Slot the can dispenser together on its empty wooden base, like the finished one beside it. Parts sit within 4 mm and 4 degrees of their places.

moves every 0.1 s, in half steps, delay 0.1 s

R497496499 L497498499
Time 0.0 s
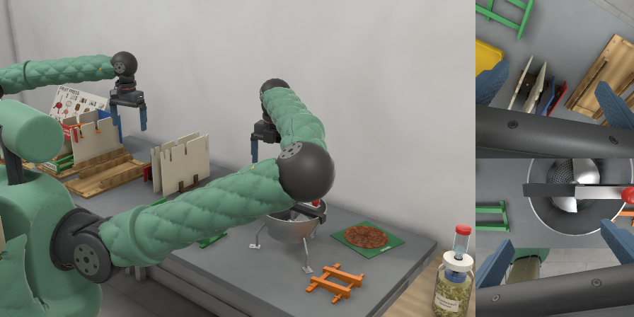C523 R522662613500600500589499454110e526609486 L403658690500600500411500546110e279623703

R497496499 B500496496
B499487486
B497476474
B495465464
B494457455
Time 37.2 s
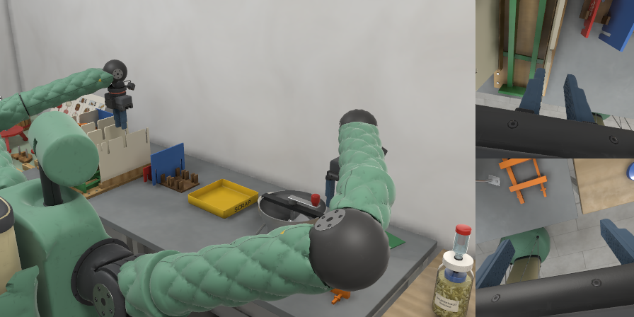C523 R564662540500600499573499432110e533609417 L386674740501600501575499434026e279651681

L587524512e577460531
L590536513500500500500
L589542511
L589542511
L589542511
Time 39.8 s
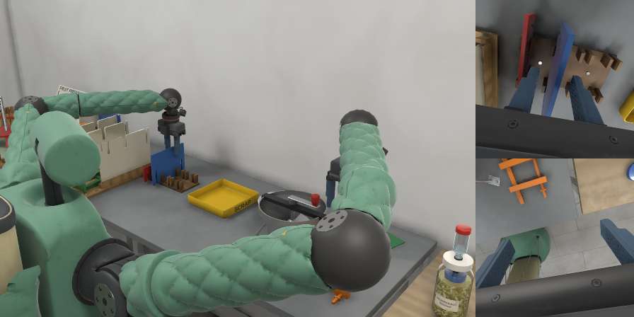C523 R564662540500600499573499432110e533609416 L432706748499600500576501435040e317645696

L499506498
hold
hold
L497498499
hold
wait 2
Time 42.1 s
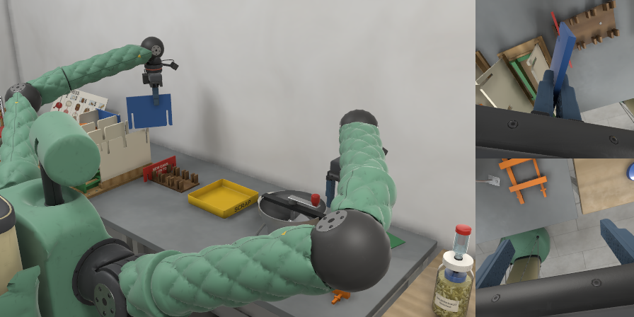C523 R564662540500600500573499432110e533609416 L417657758500600500522500402005e313632691

L473488513500536500500
L473490513500536500500
L473492513500536500500
L474492515500536500500
L474492515500538500500
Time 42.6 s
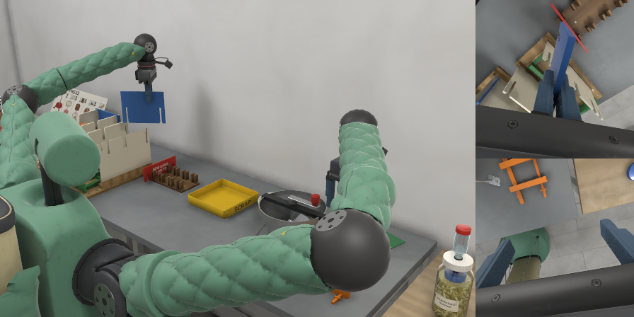C523 R564662540500600499573499432110e533609416 L409655763501600500484500401005e310634691

L474492515500538500500
L472492516501536502500e502502499
L469492515501534502500e504496500
L469490515500534500500
L473492513500530500500
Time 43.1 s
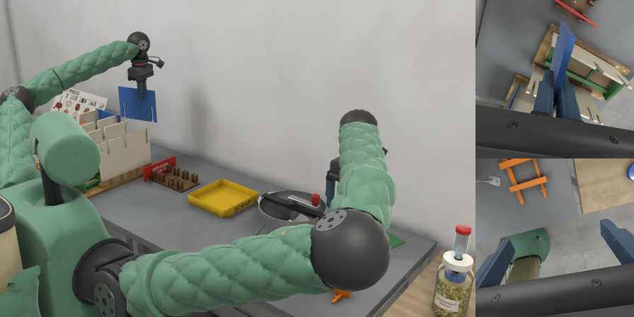C523 R564662540500600499573499432110e533609416 L402654767500600500455500411005e308635690

L476496514500528500500
L476506514500524500500
L477516512500520500500
L485520506502512499500
L494518500
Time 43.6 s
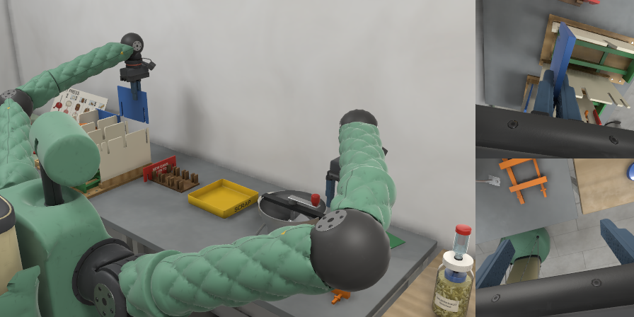C523 R564662540500600499573499432110e533609416 L396657772501600500435500424005e306638690

L498510496
hold
hold
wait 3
L501494497
L503494497
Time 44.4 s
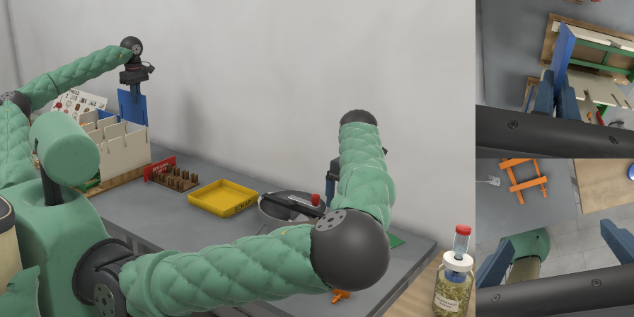C523 R564662540500600499573499432110e533609416 L395660772501600500435501424005e304639690

hold
hold
hold
L500498496501502502500
L500502496
L500506496498502501500
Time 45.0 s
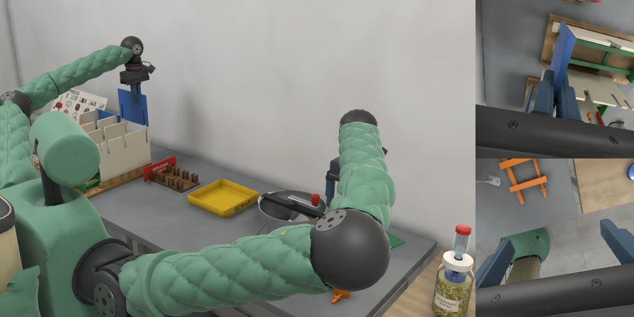C523 R564662540500600499573499432110e533609416 L396660772500600500435500424005e304639690

L501510497
L501514497
L499518498
L498524496
L498534496e503508503
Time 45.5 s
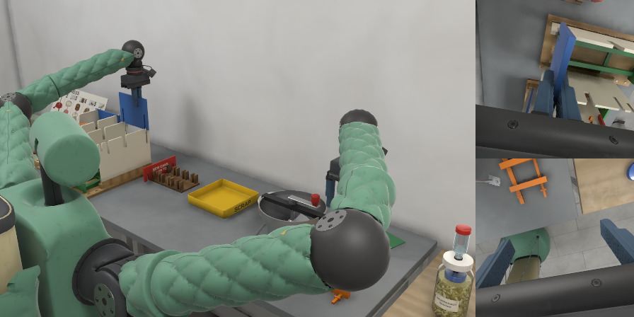C523 R564662540500600499573499432110e533609416 L396665772500600499434500425005e304642691

L498550496e502514506
L499566498e498522505
L499576498
L499576498
L498566496
